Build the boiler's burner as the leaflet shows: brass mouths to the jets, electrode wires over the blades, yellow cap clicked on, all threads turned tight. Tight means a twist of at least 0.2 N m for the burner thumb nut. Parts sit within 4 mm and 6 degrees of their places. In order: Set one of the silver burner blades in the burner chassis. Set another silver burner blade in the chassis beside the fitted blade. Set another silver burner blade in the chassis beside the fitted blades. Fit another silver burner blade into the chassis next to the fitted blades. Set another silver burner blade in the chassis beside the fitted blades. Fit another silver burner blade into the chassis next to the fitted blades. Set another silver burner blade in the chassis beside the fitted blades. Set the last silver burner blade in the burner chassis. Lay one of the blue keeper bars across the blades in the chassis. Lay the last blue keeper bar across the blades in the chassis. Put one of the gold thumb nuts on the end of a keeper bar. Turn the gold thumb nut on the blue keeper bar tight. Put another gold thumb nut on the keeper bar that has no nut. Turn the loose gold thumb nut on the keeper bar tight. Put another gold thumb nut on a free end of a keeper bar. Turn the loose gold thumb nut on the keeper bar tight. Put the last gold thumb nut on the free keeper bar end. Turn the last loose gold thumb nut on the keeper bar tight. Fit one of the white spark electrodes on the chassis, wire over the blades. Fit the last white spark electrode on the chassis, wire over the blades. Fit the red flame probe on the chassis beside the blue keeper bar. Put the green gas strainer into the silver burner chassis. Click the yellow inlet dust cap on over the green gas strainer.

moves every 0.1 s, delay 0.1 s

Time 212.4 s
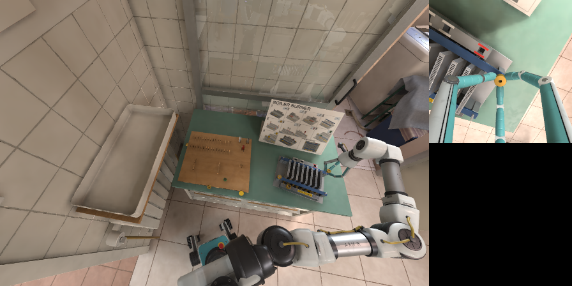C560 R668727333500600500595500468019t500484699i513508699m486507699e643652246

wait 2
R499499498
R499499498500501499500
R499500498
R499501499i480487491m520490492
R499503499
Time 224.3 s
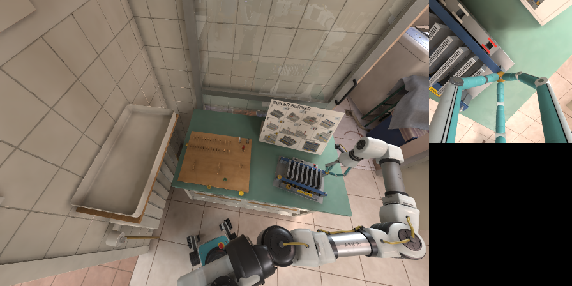C560 R668727333500600500600500505009t500489700i510506700m490505700e643652246

R499499499500432500500
R499498499500441500500e500502505
R499500499500457500500
R499504499500476500500
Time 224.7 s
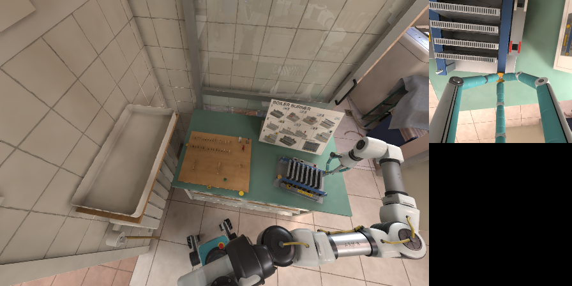C560 R668727333500600500568500573009t500489700i510506700m490505700e643652246

R499505498500498500500
R499503499500520500500
R499502498500540500500e500503505
R500502499500557500500
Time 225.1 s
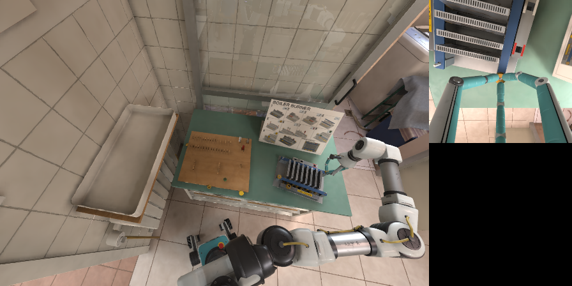C560 R668728333500600500568500574008t500490700i509505700m491506700e644652246

R500502498500568500500m500499500
R499502498500573500500e500502505
R499502498500574500500i499501500
R499502498500575500500
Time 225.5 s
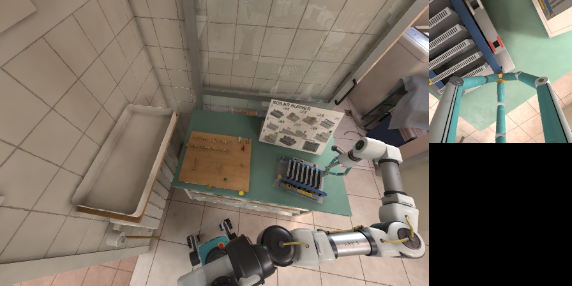C560 R668728333500600500600500505008t500490700i510504699m491506699e644652246

R500502498500575500500t500499500e500500504
R499502498500575500500m499498500
R499502498500575500500i498502500e500502504
R499502498500575500500
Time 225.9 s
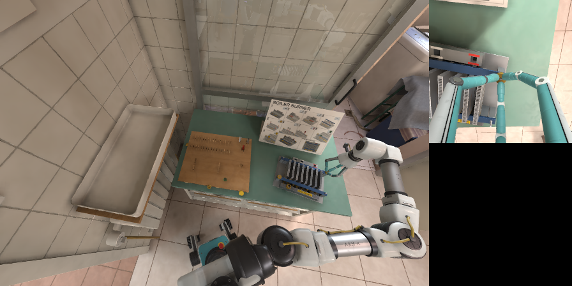C560 R668728333500600501568500427008t500490699i510504699m492506699e644652246

R499502498499575500500t500499500e500503506
R499502498499575500500i497503500
R499502498500575500500
R499502498500576500500m498498501e500500504
